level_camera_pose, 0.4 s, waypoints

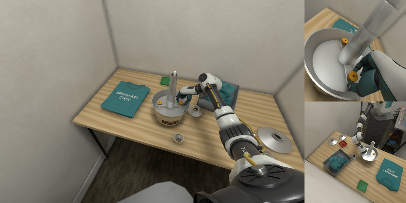R 183 605 578, -17 99 -1, -85 -14 51, 13, tips 15 27 124, 15 66 125, 7 44 74, -10 40 66, -21 39 59. Base. Head -23 46. Camera 751, 0 72 69, 100 0 0
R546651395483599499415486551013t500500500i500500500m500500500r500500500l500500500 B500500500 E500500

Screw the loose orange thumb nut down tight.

R546651394480598503444486582000t500513497i502489497m500500496r500500495l501501496
